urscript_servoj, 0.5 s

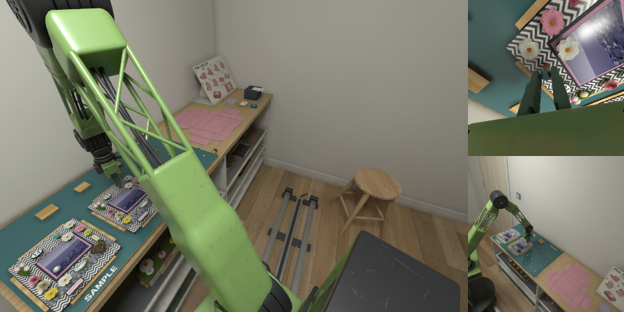R joints -2 35 116 1 30 -83, 757 26 42, 0 1 -100, -99 10 0, 19. Torso joints 538. Base. Camera -2 131 671, 52 -58 -63, -74 -67 0
servoj([-0.0351, 0.6029, 2.0201, 0.0107, 0.5179, -1.4423])
rq_move(208)
set_torso([0.538])
set_base([0.000, 0.000, 0.0000])

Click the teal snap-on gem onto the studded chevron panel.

servoj([-0.0351, 0.6222, 2.0280, 0.0109, 0.4905, -1.4420])
rq_move(223)
set_base([0.000, 0.000, 0.0001])
